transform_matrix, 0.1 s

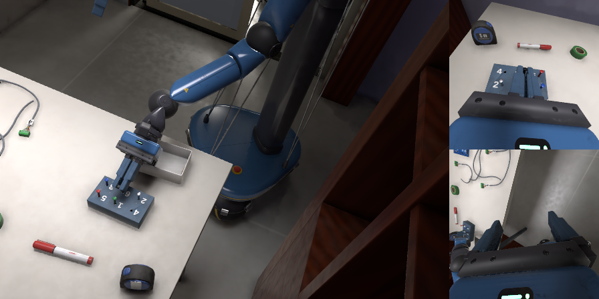R 612 -20 202, 41 28 -87, -10 -93 -35, 94. L 621 516 75, 57 69 -45, 77 -63 0, 8. Camera 654 1027 884, -30 -55 -78, -95 28 17
right matrix: 0.905 -0.100 0.413 0.612 -0.231 -0.931 0.281 -0.020 0.357 -0.350 -0.866 0.202; gripper: 0.094
left matrix: 0.287 0.773 0.566 0.621 0.343 -0.635 0.692 0.516 0.894 -0.005 -0.448 0.075; gripper: 0.008

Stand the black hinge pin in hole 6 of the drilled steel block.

right matrix: 0.905 -0.100 0.413 0.612 -0.231 -0.931 0.281 -0.019 0.357 -0.350 -0.866 0.202
left matrix: 0.288 0.773 0.566 0.620 0.343 -0.635 0.692 0.515 0.894 -0.005 -0.448 0.070; gripper: 0.006
